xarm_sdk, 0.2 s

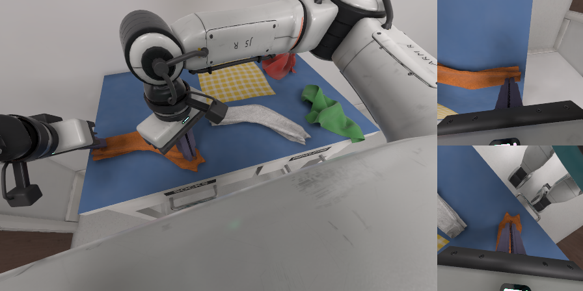R 339 -10 789, 0 0 -100, -60 80 0, 5. L 449 217 794, 53 0 -85, 0 100 0, 2. Base. Head -19 58. Camera 135 -22 1137, 50 -17 -85, -32 -95 0
right.set_servo_cartesian([338.9, -9.9, 789.4, -179.8, 0.0, -143.0])
right.set_gripper_position(31)
left.set_servo_cartesian([448.5, 217.0, 794.1, 179.7, 32.1, 179.8])
left.set_gripper_position(15)
base.move(0.0, 0.0, 0.0)
head.move(-18.7, 58.1)

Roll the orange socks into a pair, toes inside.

right.set_servo_cartesian([334.5, -9.1, 785.3, -179.8, 0.0, -142.9])
right.set_gripper_position(28)
left.set_servo_cartesian([444.8, 219.2, 789.9, 179.7, 32.1, 179.8])
left.set_gripper_position(32)
base.move(-0.1, 0.0, 0.0)
